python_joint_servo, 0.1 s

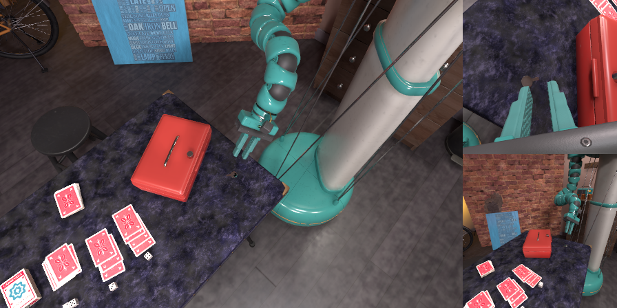R joints -72 -1 28 33 25 -29 6, 375 249 93, 47 48 -74, 86 -4 51, 20. Torso joints 782. Camera 395 641 835, 1 -46 -89, -100 2 -2
arm.servo_j([-1.255, -0.018, 0.489, 0.571, 0.437, -0.501, 0.108])
arm.gripper.move(0.020)
torso.move(0.782)

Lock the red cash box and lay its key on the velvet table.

arm.servo_j([-1.206, -0.013, 0.486, 0.592, 0.460, -0.523, 0.099])
